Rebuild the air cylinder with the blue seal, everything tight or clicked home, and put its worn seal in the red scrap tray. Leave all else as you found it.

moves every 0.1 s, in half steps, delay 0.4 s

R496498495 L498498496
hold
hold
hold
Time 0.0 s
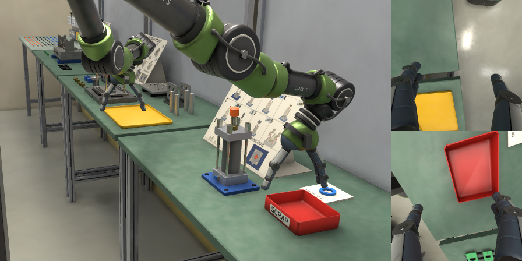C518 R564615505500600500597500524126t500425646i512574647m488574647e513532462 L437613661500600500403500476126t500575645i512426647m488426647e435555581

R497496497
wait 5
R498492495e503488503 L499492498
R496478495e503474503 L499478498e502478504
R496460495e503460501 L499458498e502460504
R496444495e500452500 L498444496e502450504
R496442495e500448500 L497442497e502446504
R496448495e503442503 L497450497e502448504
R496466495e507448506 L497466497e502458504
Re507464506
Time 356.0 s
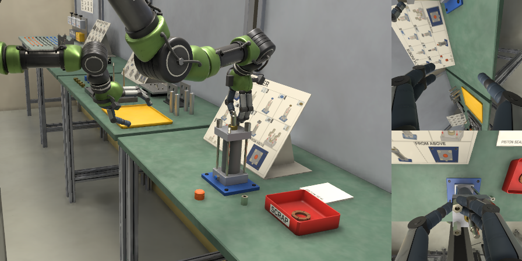C518 R535598583500600500552500415006t500487644i512508645m488511646e483543507 L458600598567557548435576501080t500549645i512452647m488452647e346548559

Rt500507497i500495498m500493497
Rt500499500i500501500m500501500
Rt500498500i500502500m500502500
Rt500497500i500503500m500502500
Rt500496500i500503500m500503500
Rt500491501i500513500m500510499
Rt500493501i500515500m500509499
Ri500511500m500506500
Ri500504500
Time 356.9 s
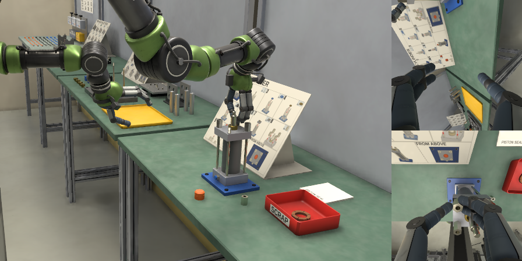C518 R535597583500600500552500415013t500484644i512511646m488515647e483543507 L457600598567557548435576501080t500549645i512452647m488452647e346548559

hold
hold
Rt500499501
hold
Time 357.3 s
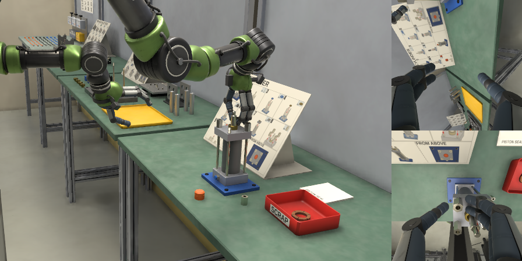C518 R535598583500600500552500415031t500476645i512525646m488524646e483543507 L457600598567557548436576501080t500549645i512452647m488452647e346548559

R498492496
R498474496
R500448496
R503420488500502500500
R510404474500504500500
R524420441500508500500
R537450410500512500500
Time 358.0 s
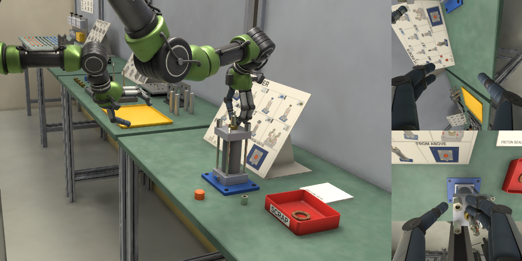C518 R535596583500600500552500415032t500475646i512524646m488524647e483543506 L457600598567557548436576501080t500549645i512452647m488452647e346548559

R539484385501516502500
R531508375501520502500
R510532378501522502500
R491550386500522500500
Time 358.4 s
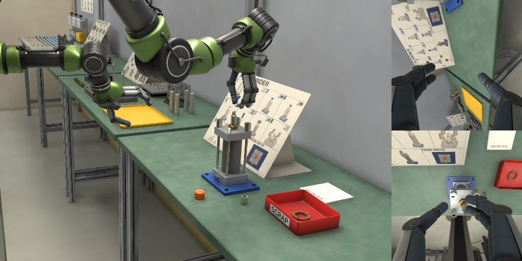C518 R537582579501600500550500414032t500475646i512524646m488524647e484544505 L457600598567557548436576501080t500549645i512452647m488452647e346548559

R478570396498522501500
R475584408497520499500
R479600428498514501500
R486612449500510500500
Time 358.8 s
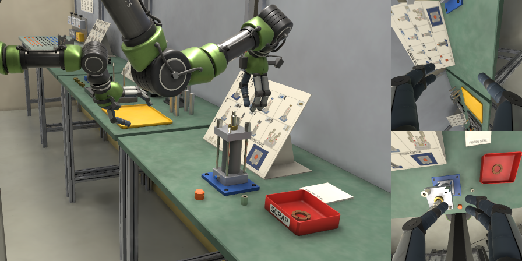C518 R542582559500600501540501409032t500475646i512524646m488524647e481549494 L458600598567557548435576501080t500549645i512452647m488452647e346548559

R495622469
R499628483
R500628491
R500622496
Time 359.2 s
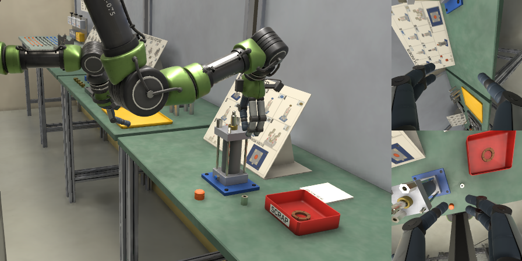C518 R539596542500600501529501404032t500475646i512524646m488524647e471557483 L457600598567556548436576501080t500549645i512452647m488452647e346548559

R500602496
R498580496
R498548496
R498522496
